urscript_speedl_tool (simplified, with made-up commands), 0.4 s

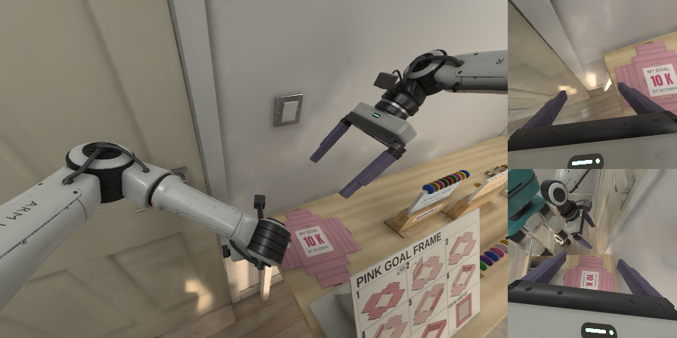R 184 273 349, -56 82 -13, -22 0 98, 126. L -6 504 295, -12 87 48, 97 0 24, 128. Base. Camera 610, 0 60 80, 100 0 0

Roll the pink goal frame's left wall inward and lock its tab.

right: speedl(in_tool([-0.035, 0.024, 0.033, -0.01, -0.02, 0.02]), a=5)
right: rq_move(150)
left: speedl(in_tool([-0.001, 0.188, 0.088, 0.05, -0.03, 0.00]), a=5)
left: rq_move(137)
set_base([0.000, 0.000, 0.000])
